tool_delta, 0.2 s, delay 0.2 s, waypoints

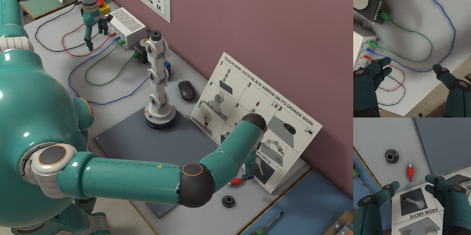R 210 1027 577, -1 100 0, -34 0 94, 54, tips 0 -36 146, 12 35 147, -12 35 147. L -315 948 1119, -1 100 -1, -33 -1 -94, 87, tips 0 53 146, 12 -52 147, -12 -52 147. Base. Camera 1123, 0 79 61, 100 0 0

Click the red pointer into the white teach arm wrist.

R498496525500499501500t500501500i500500500m500500500 L499500505500500500500t500501500i500500499m500500499 B500500500
